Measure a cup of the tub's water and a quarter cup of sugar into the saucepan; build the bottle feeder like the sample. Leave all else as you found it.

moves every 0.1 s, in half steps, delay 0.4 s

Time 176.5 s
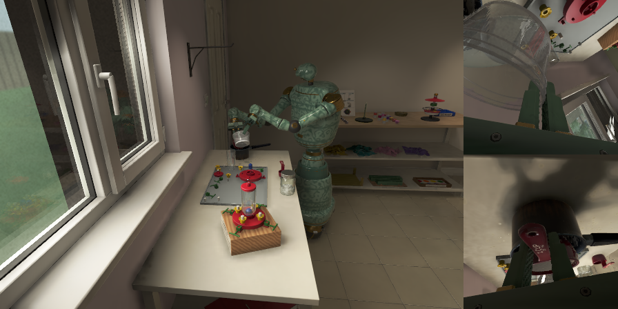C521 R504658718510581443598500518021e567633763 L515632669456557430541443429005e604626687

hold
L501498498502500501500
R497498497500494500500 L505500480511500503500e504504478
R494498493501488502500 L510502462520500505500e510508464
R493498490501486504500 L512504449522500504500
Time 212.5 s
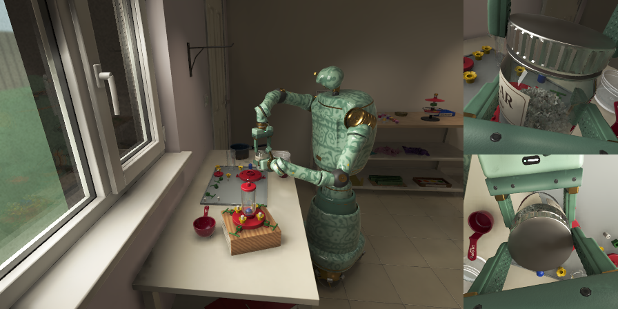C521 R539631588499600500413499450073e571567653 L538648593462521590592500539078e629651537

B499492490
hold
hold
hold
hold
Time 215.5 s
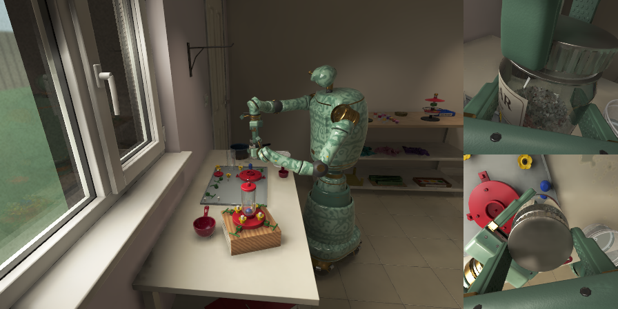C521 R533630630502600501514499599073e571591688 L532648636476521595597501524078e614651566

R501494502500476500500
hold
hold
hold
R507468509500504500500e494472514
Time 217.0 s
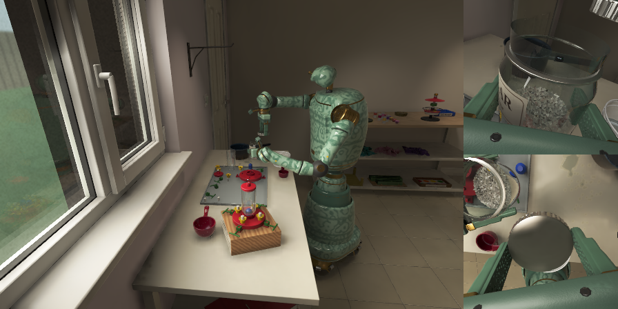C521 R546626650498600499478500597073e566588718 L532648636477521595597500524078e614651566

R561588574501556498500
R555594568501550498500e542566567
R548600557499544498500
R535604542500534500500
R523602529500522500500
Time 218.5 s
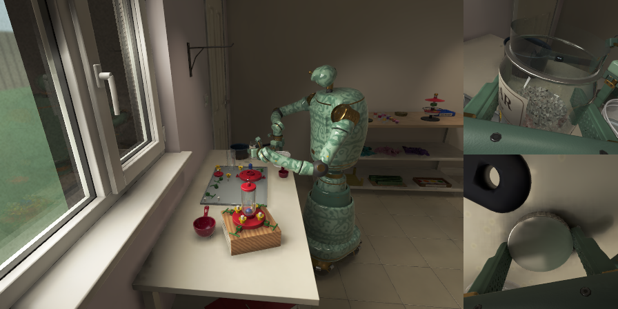C521 R575682686500600500567500574073e586619757 L532648636477521595597500524078e614651566

hold
hold
hold
hold
R502500499500500500516
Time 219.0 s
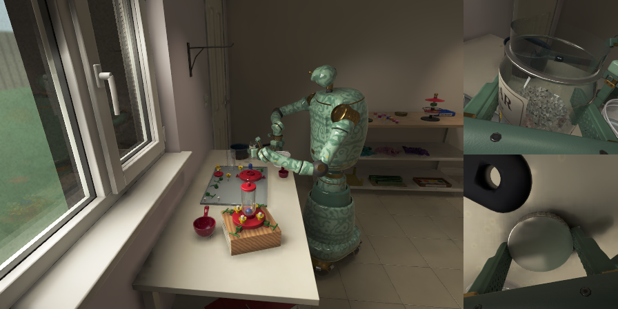C521 R575682686500600500567500574073e585619757 L532648636477521595597500524078e614651566

hold
hold
hold
R500492500
R499470496501498502500
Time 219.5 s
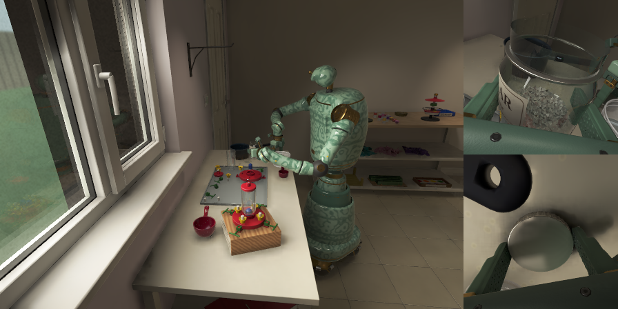C521 R575682686500600500567500574088e585619757 L532648636477521595597500524078e614651566

R497442490499494504500
R498416480498480507500
R498404470496466509500
R496414457494450514500
R495432447491440519500
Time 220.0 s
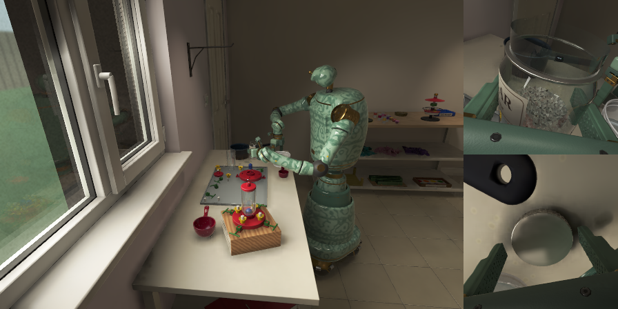C521 R575679686500600500567500574089e585617757 L532648636477521595597500524078e614651566

R494448443491436519500
R496458443491434519500
R496468441490434522500
R496474441490434522462e497530474
R498476442489434520500e499536475
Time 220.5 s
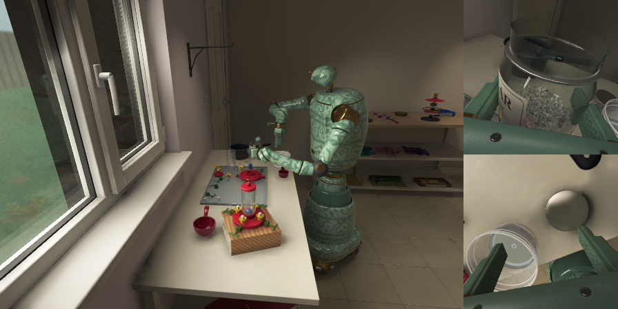C521 R574656675488599492530512595089e578606752 L532648636477521595597500524078e614651566

R498478442489436520500
R498482442490436522500
R500486442490434522500
R502490441489434520500
R502492441489434520500
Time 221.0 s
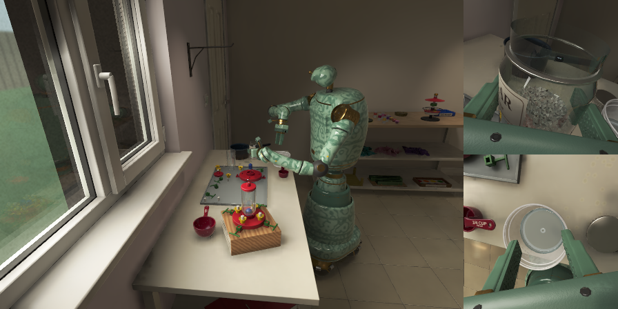C521 R573649661481595475473519594051e575611745 L532648636477521595597500524078e614651566

R502494443490434522500
R502498443490434522500e512540468
R502506443490434522500
R504520447489438520500
R505542459490450517500
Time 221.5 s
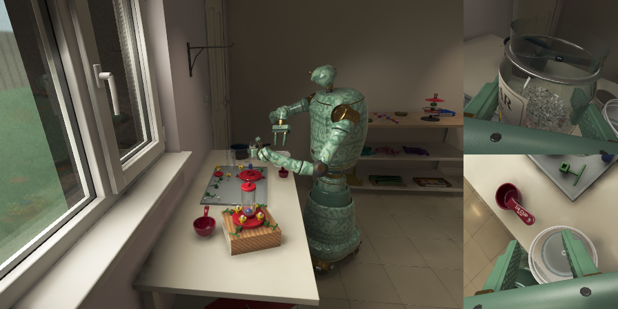C521 R572646645485589456421516559051e576620737 L532648636477521595597500524078e614651566

R502556472493466512500
R502538487498482507500
R503512497
hold
hold
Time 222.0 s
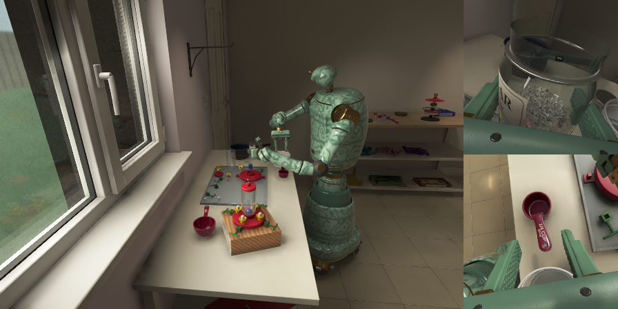C521 R573650631499583444400502506051e579630729 L532648635477521595597500524078e614651566

hold
R502504499
R501528489500502500500
R502554479
R501562481500502500500
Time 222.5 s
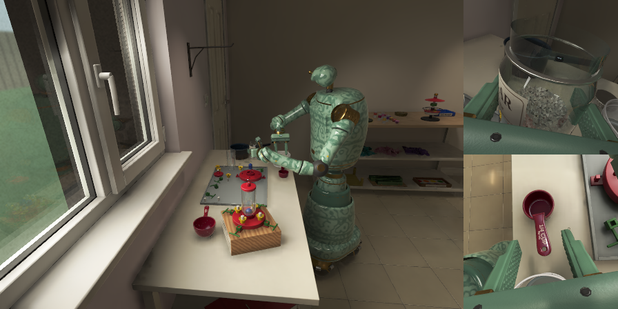C521 R573655629501582443400500498051e581633728 L532648636477521595597500524078e614651566

R501554489
R501534498e520524496
R502514499500500500460e512514499
R500502500500500500460e502504499
R500498500500500500462
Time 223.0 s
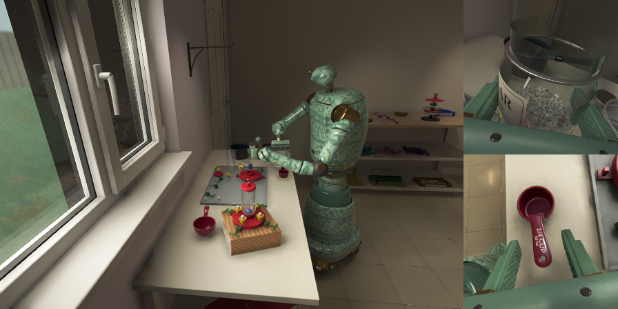C521 R573666625500582443400500499051e585639726 L532648635477521595597500524078e614651566

hold
R502494501 L502492499
R501472502500502500500 L501466502
R496448509500504500500 L495438505497500505500
R480426531500512500500 L480422516489500513500
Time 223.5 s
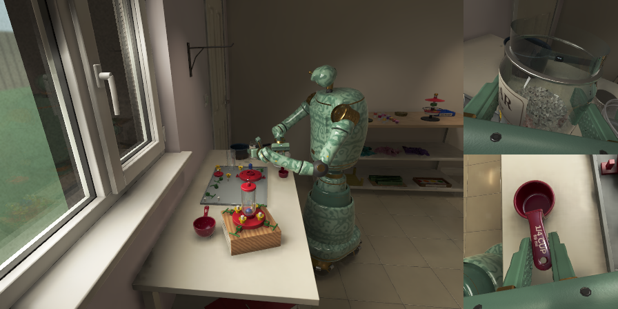C521 R573669625501582443400500499021e587642725 L532648636477521595597500524078e614651566

R462416557500520500500 L463422529484498523500
R448422579500528500500 L448440542476496534500
R437436593500534500500e496458574 L438462551472494541500e445472549
R431448601500538500500 L432478555469494544500e451476560
R430456605500540500500 L431490555467494545500
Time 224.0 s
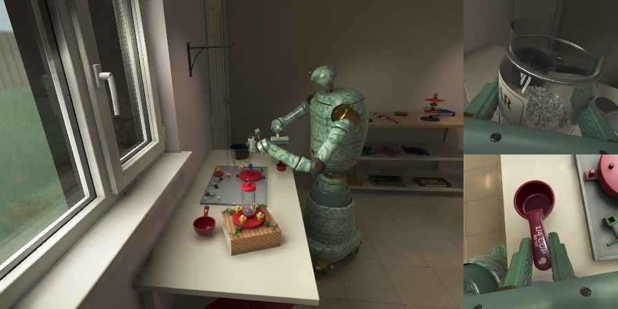C521 R570657630497582443400500506020e583636727 L529635638475524594597508524078e609647564

R429464608500542500500 L429496556467494545500
R429468608500542500500 L429500558467494545500
R427472608500540500500 L430506560466494547500
R427476610500540500500 L430510562466494547500
R428484612500542500500 L431516565466494547500
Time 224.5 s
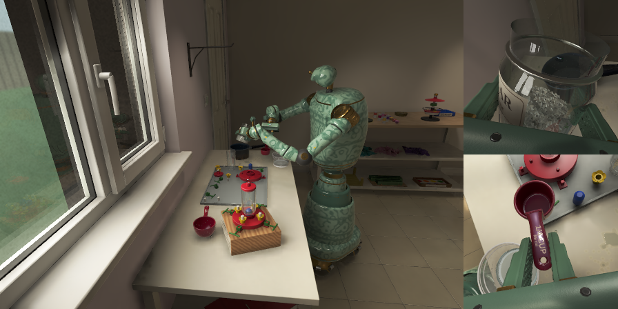C521 R552642656478582447408500539020e582625747 L511628652460536584585549519077e595638577

R428490612502542499500 L436520566466494547500
R432506605502540501500 L448530567467494545500
R441520592501534502500 L463538567472496541500
R463536560501522502500e522520512 L491542555481498528500
R483544528501512502500e517526501 L511538538489498513500
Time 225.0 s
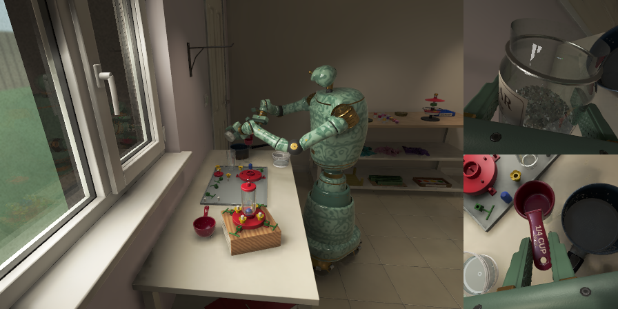C521 R533636686460582459429501570020e590616764 L492631669440539570556583501077e586630595

R497530505 L514526519
R502510499
L504500501
hold
hold
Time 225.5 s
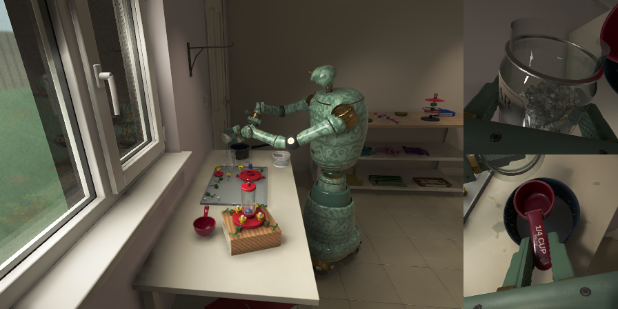C521 R521644703452582469446500584020e596618770 L487641682429535561533593486077e586628609

hold
hold
hold
hold
hold
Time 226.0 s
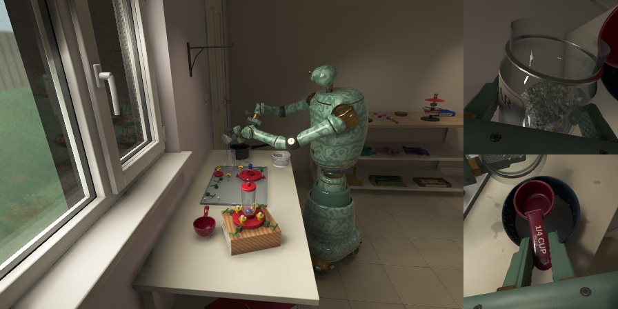C521 R521645703452582469446500584020e597618770 L487641683429535561533593486077e587628610

hold
hold
hold
hold
L502490501489500513500
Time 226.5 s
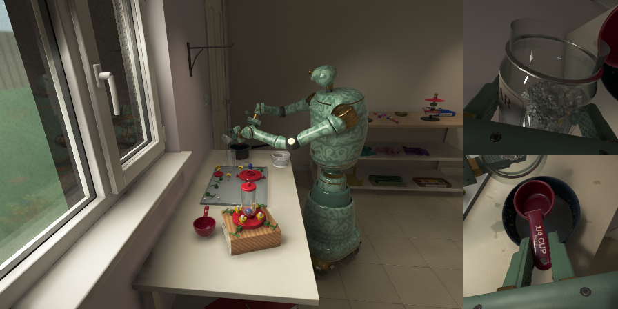C521 R521645703452582469446500584020e597618770 L487641683429535561533593486077e587628610

L503482503480500524500
L505480505477500529500
L510478505477500529500
L510480507477500527500
L510480507478500525500
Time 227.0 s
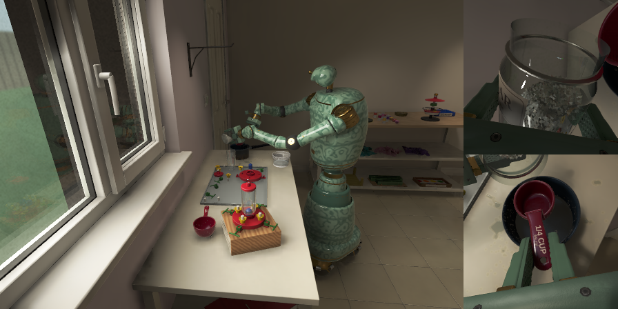C521 R521645703452582469446500584020e597618770 L487641683428534560530594483078e587628610

L510482507482500524500
L510484505485500521500
L507490504491500511500
hold
hold
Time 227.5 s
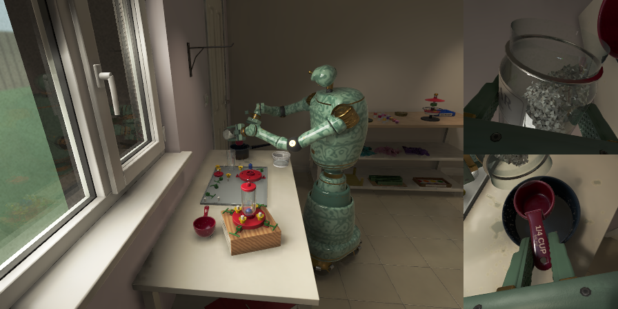C521 R521645703452582469446500584020e597618770 L489636685419526553504592461077e590632611

hold
hold
hold
L504492501494500508500
L507488504489500513500
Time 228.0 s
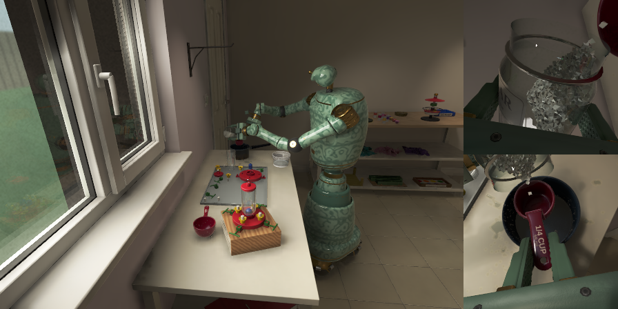C521 R521645703452582469446500584020e597618770 L490634686418523552497590456077e591633612

L507492504493500510500
hold
hold
L500496500
hold
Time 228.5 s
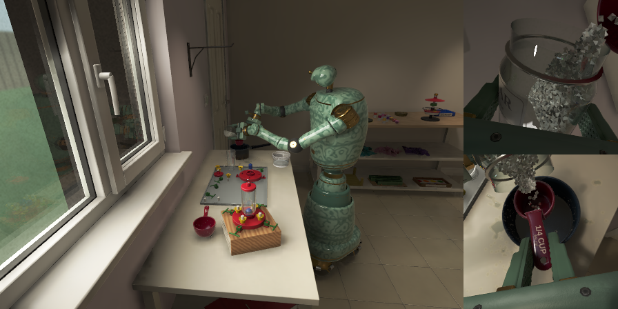C521 R521645703452582469446500584020e597618770 L491633686416521551492587452077e591634612

L502496499
hold
hold
hold
hold
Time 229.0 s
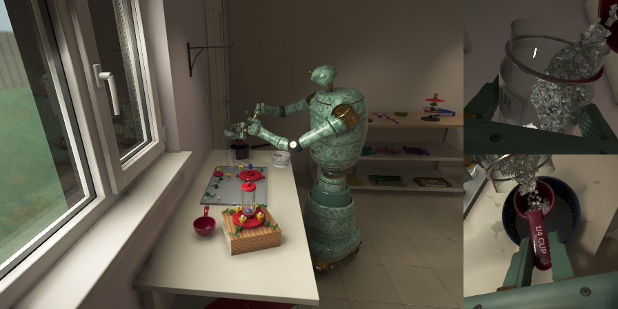C521 R521645703452582469446500584020e597618770 L491633686416520551492587451077e591634612

hold
hold
L504496501497500503500
L505494503493500506500
L505494503495500505500
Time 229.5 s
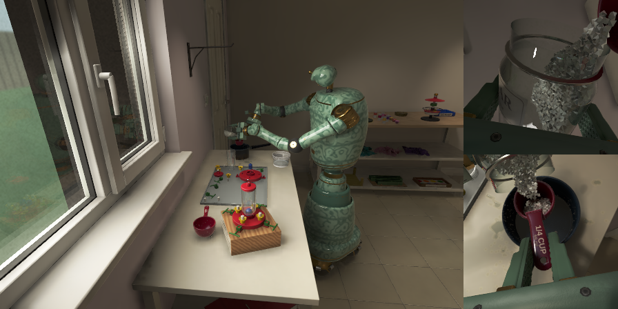C521 R521645703452582469446500584020e597618770 L491633686416520551492587451077e591634612

hold
hold
hold
hold
hold
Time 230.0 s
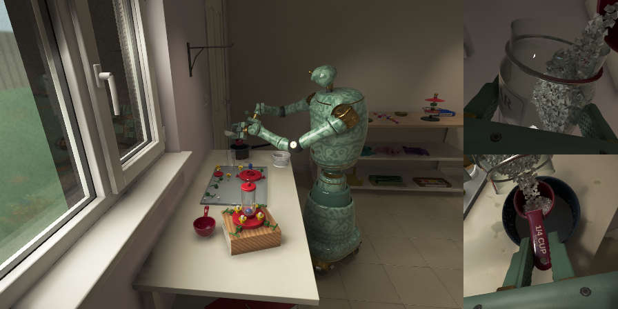C521 R522645703452582469446500584020e597618770 L491633687416519550489585449077e592634612

hold
hold
hold
L502496499499500502500
hold
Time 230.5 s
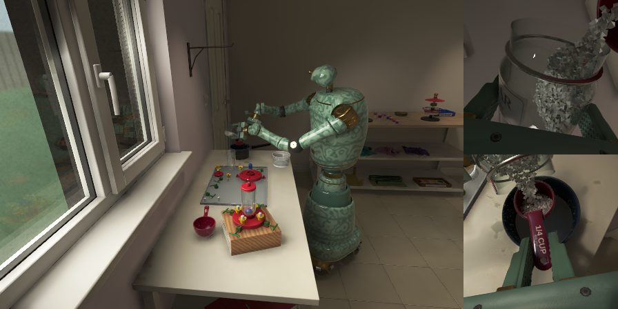C521 R521645703452582469446500584020e597618770 L491633687416519550489585449077e592634612

L502496501499500502500
hold
hold
hold
hold
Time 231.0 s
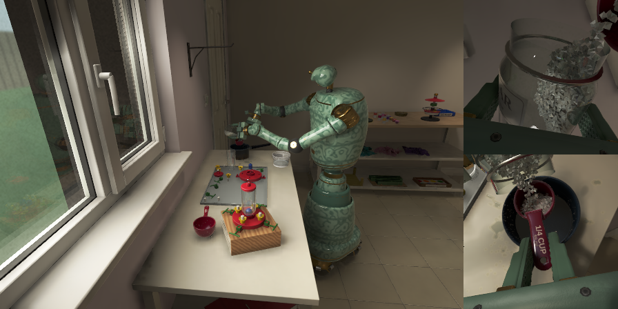C521 R521645703452582469446500584021e597618770 L491632687416519550488585448077e592635612

hold
hold
hold
hold
hold
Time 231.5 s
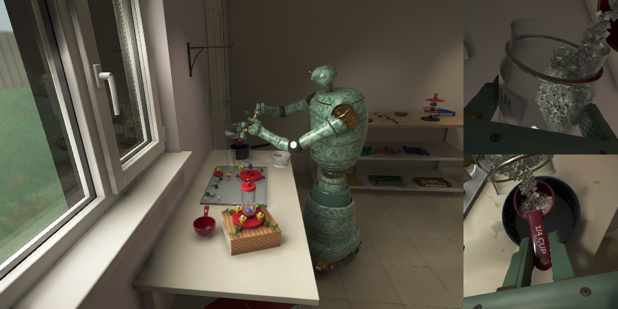C521 R521645703452582469446500584021e597618770 L491632687415518550488585448077e592635613

L504496499499500502500
hold
hold
hold
hold
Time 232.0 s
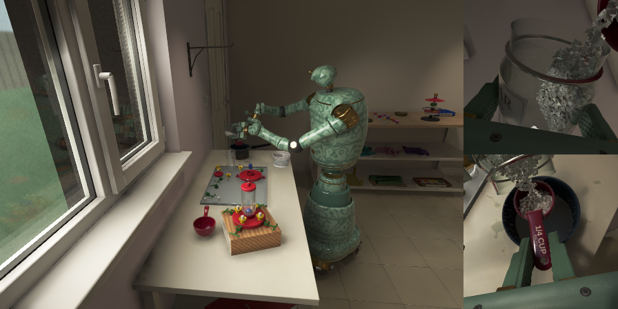C521 R521645703452582469446500584021e597618770 L491632687415518550488585448077e592635613

hold
hold
hold
hold
hold
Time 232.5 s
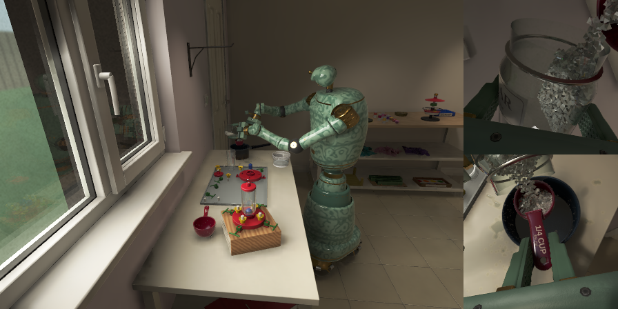C521 R521645703452582469446500584021e597618770 L492632687415518550487584447077e592635613

L496504495509500489500e491492492
L491512490518500476500
L488516489521500473500
L491512492519500478500
L496508495513500486500
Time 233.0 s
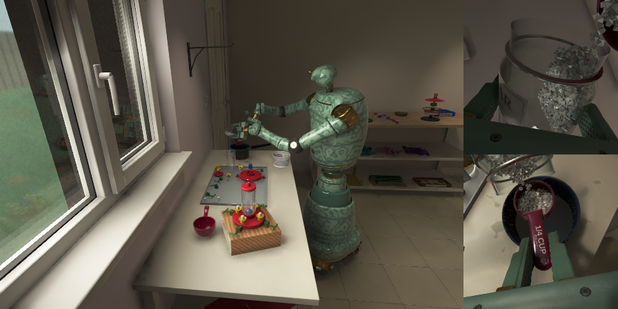C521 R521645703452582469446500584021e597618770 L492632687415518550487584447077e592635613

L499504496508500491500
hold
hold
L502496499500500500500
hold
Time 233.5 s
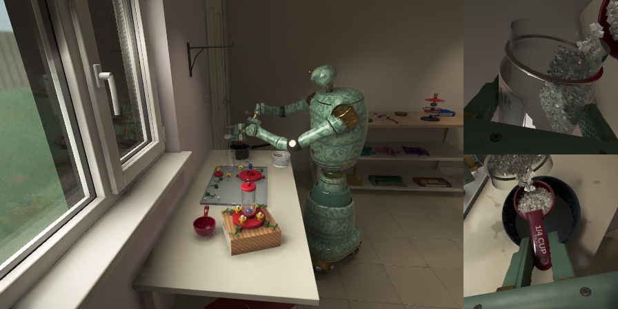C521 R521645703452582469446500584021e597618770 L489636685420526554505592462077e590632611

hold
hold
hold
R503504495495510495500 L496478480504500493500
R504512493491518490500 L495462460512502484500
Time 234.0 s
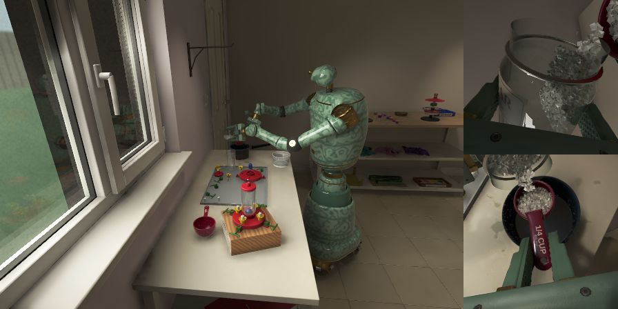C521 R521645703452582469446500584021e597618770 L489636685420527554506593463077e589632611

R504514491490518488500 L513460442524502468500
R504510491491516490500 L537472433533502455500e498514436
R504506493493514491500 L552478435538504450500
R505506495494512493500 L557484438539506447500
R503506497495510495500 L558488440539504447500
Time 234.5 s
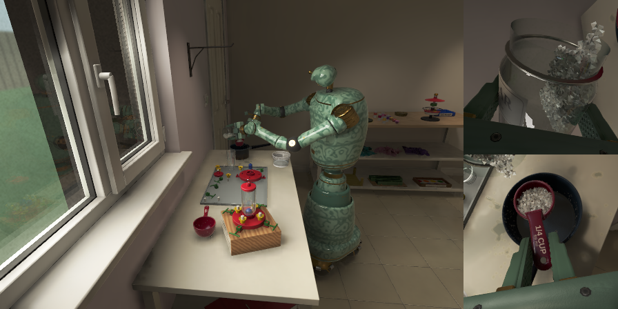C521 R522646702453583470452505588021e596619769 L488632681422529555511594467077e588631607

R503506497496508495500 L560494441537504448500
R503504497496508495500 L563496443537504448500
R503504495495510495500 L563498443539504447500
R503504495495510495500 L563502444539504447500
R503504497496510495500 L563504444539504447500
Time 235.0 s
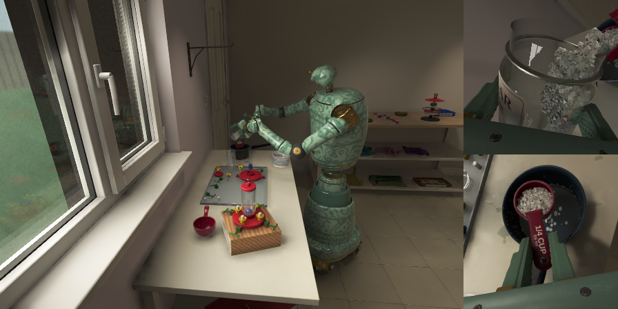C521 R522649700456584470465514592021e595620768 L502627662441540570556583500077e590636591

R503504497496510495500 L565510444539504447500
R505506495494510493500 L565520444539504447500
R504508493491514492500 L561542445538504450500
R504510493491516490500 L555560451535504455500
R504510493493516490500 L536572467522502469500
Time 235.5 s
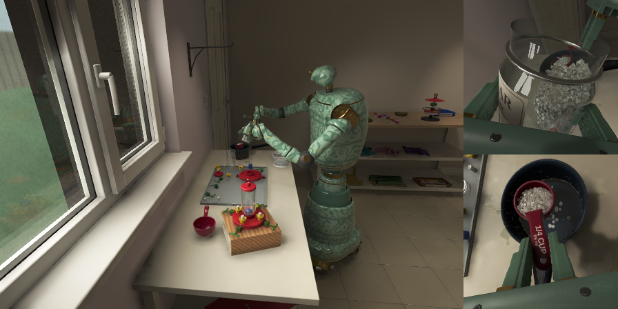C521 R523651699458586471474519595021e594620767 L519628647463535586588543521077e597641577

R505508495491514492500 L518572484510502483500
R502502499482514488500 L507554496
R499496504471516485500 L502530499501500498500
R496490509461518480500
R495486512454520476500
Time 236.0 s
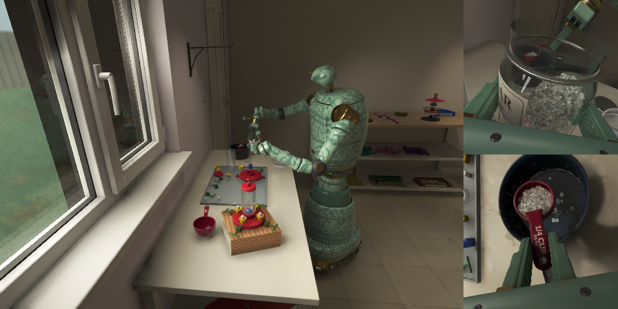C521 R523654697461587470489528595021e594621765 L531642635476522595597502524077e612649566

R495484512449522475500 L502498501
R493484512447524476500
R493484512447524476500
R493484512447522476500
R496484509446520480500
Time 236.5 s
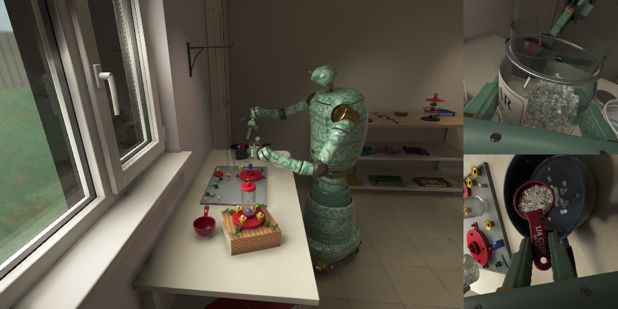C521 R523652699470580448512558581021e597622768 L532648635476521595597500524077e614651567

R500486506446522484500
R503488503443522491500
R507490502440522494500
R509492502441522496500
R507492504441522496500
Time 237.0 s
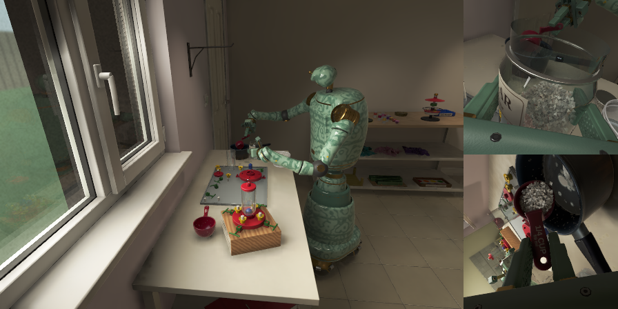C521 R521649702471556422538581544021e604627771 L532648635476521595597500524077e614651567

R507490504441522496500
R506490507441522496500e552582427
R507492509441522496500e551586402
R507494510443520498500e545574396
R505494505464512498500e527544428
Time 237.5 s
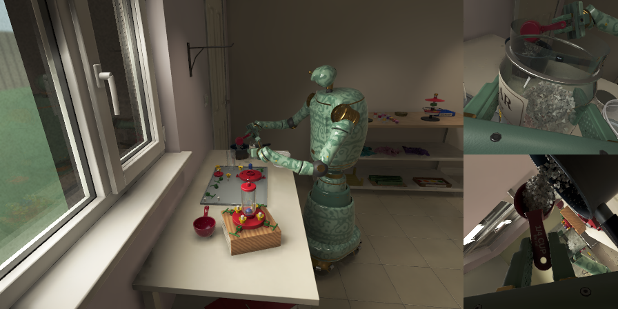C521 R522646703454507411547586482021e617641767 L532648635476521595597500524077e614651567

R504494499487504499500
hold
hold
hold
hold
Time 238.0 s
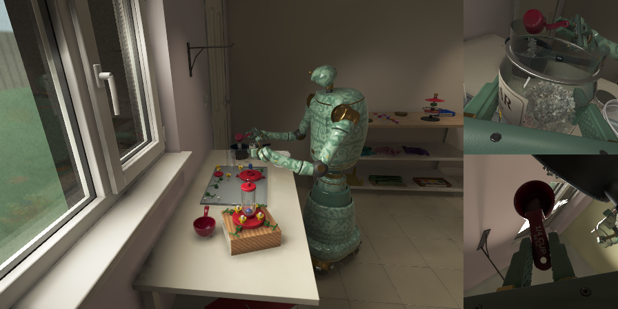C521 R524645705440472425544568441020e629660746 L532648635476521595597500524077e614651567

hold
hold
hold
R507472490504496507500
R516448477511492518500
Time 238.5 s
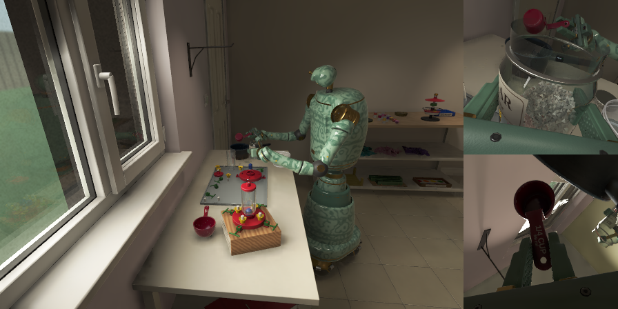C521 R524644704440472425543568441020e629660745 L532648635476521595597500524077e614651567

R530438454521484531500
R545440433530476546500
R551448425534472553500
R551456425534470555500
R553462423536470554500
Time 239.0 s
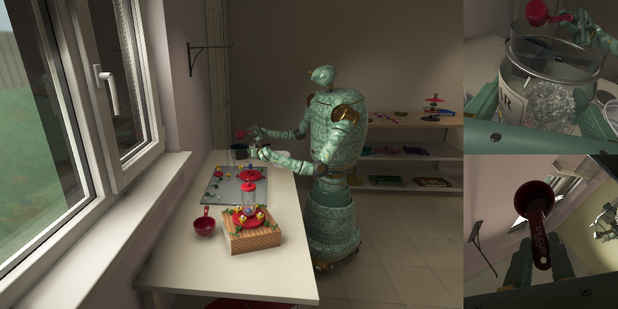C521 R526637701446472421540575447020e628659746 L532648635476521595597500524077e614651567

R553466424537472556500
R552472427534472555500
R550476427536470554500
R548480428536470554500
R549484430536472554500
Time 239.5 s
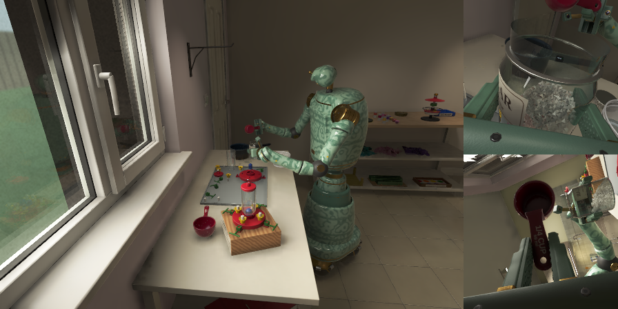C521 R539625681481483403506598482020e619656747 L532648635476521595597500524077e614651567

R549490432534472555500
R547494432534472555500
R545498433536472554500
R543502434536472554500
R541510434534472555500
